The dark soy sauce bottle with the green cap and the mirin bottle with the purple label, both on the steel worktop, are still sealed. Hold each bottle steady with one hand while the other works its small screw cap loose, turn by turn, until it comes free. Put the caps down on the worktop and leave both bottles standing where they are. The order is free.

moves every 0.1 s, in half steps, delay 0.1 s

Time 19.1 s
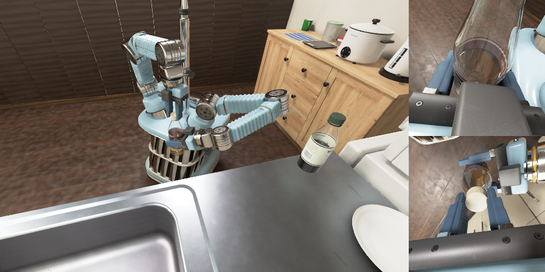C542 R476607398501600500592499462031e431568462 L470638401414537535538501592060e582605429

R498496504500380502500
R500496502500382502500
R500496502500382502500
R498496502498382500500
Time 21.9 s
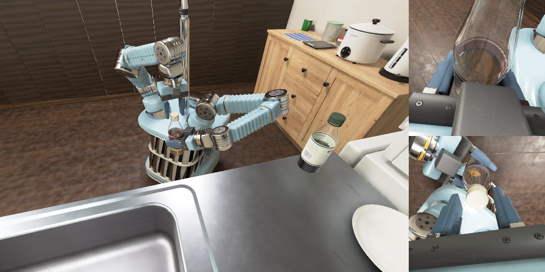C542 R475606398500600500410500457048e423579450 L470638401414537536538500592060e582605429

R500500500490500497500
R500500498479500490500
R500498496464502482500
R503494494448502476500
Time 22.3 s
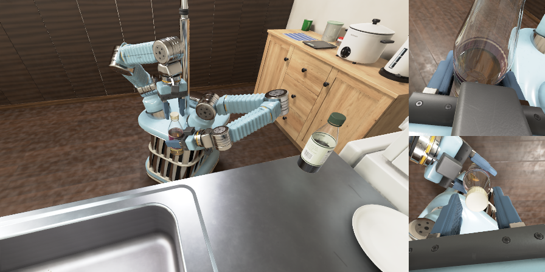C542 R476607397505599490410500457048e418577451 L470638400414537536538500592060e582605429

R503490494439500473500e398466567
R502488496433500470500e400468579
R502488498431500468500
R500486502431500468500
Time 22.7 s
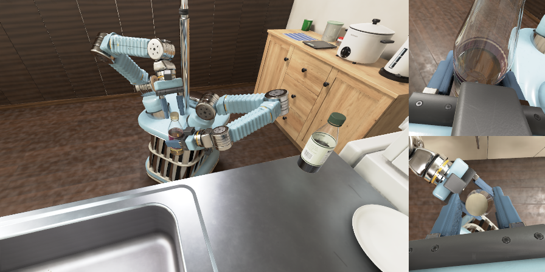C542 R476605396523583448409499459048e397570465 L470638400414537536538500592060e582605429

R500488504439498471500
R501492506446498476500
R499496506454498479500
R499498506462498481500
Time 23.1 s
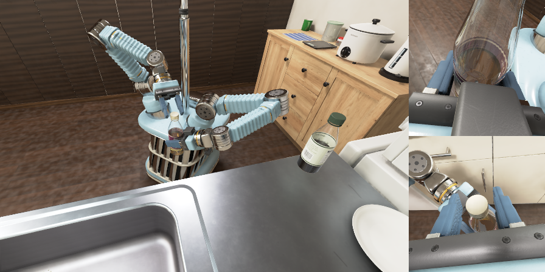C542 R476604396536548420409500458048e389562485 L470638401414537536538500592060e582605429

R500496504466498484500
R502492504471500487460e479520475
R502490504483500490460e488514482
R502492502493500495460
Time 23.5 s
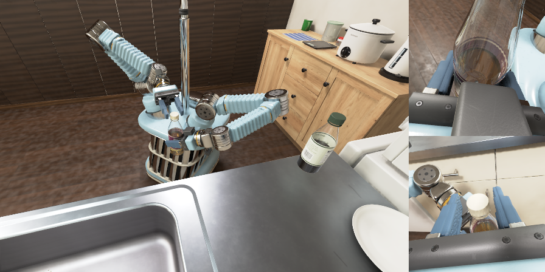C542 R476604396541526412409500458048e386563486 L469638401414537536538500592060e582605429

L500496502
hold
R498496502500500500460
R500496504500500500490
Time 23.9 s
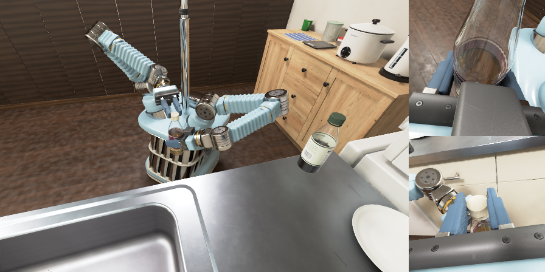C542 R476604396541524412409501458031e386564485 L470638401414537536538500592060e582605429

R500496502500500500490
R500498502500500500490
hold
hold
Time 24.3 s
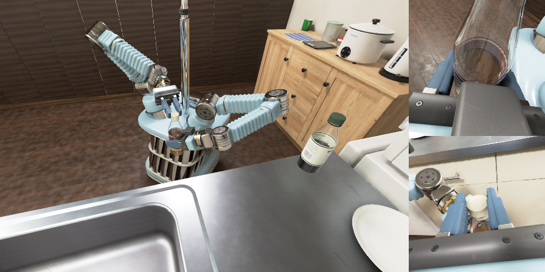C542 R476604396541524412409501458031e386564484 L470638401414537536538500592060e582605429

R500486504
R500472500 L500494500
R499456488 L507490495500494500500
R499446470498500500500 L516488484500486498500
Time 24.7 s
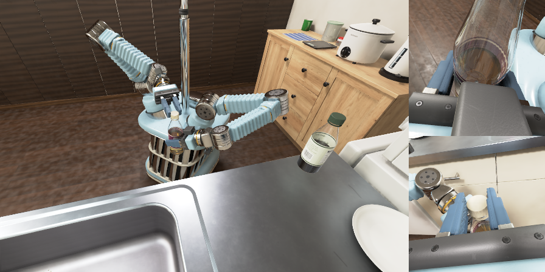C542 R476602396541525412410501457031e386563486 L470636400414537536538500592060e582605429

R495444437 L532476467498472500500
R498472411 L548450447498458502500
R500484393500502500500 L562436433500446500500
R501488385 L569428425500440500500
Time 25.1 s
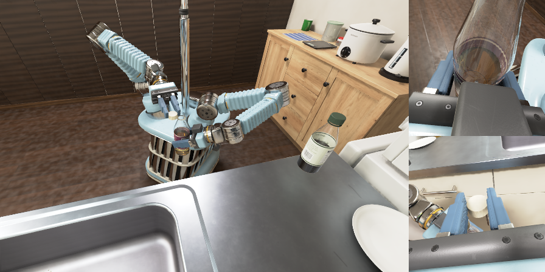C542 R476594381541525412409500458031e389564481 L478630391408538514515500599060e585601439

R505490384498502500500e526542412 L569426423500442500500
R508492382e534546413 L571424422500444500500
R513492385e546544419 L569424425500452502500
R519492387498502500500 L569420427498458502500
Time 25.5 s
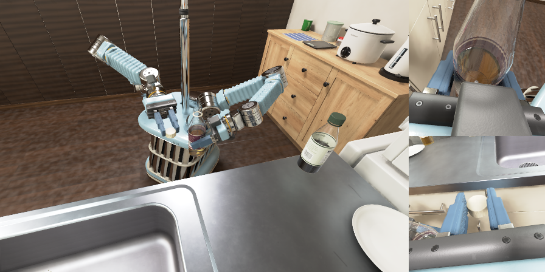C542 R478593356540525412409500459031e395571464 L493615375411538476473499596060e584592458

R536500395 L567418425498462502500
R555506406 L567418425500464500500
R574512418 L567420427500466500500
R585516425 L567418427498464500500
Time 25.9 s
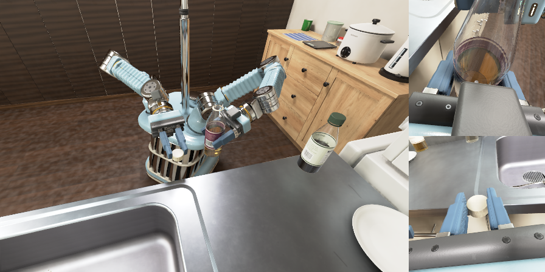C542 R488593334539524411409500459031e409581449 L508599359421538452448499586060e578583464

R582522439 L565424427498464500500
R568526450 L563430423498462500500
R546530467 L560448412498454500500
R526532485500502498500 L558468400500446500500
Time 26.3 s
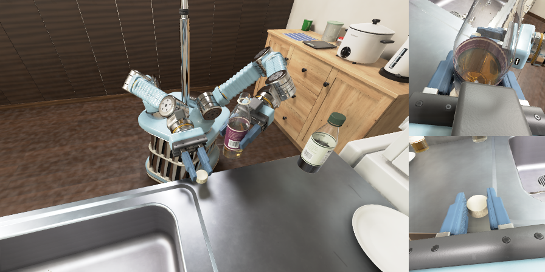C542 R503599322539524411409500459031e431595439 L522585343437538433427500569060e570574462

R508524497 L553488391500440500500
R502516500e501514494 L554498385498436500500
R500508502 L554504385498434500500
L555506388498434500500
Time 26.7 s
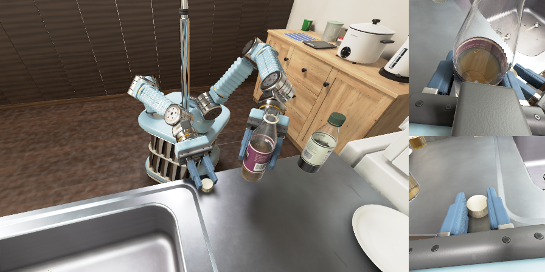C542 R506604320539524411408501460031e436599437 L534583319470538412405500532060e554563453

L550510399498440500500
L542514416500448498500
L531520445500464498500
L515524472498480500500
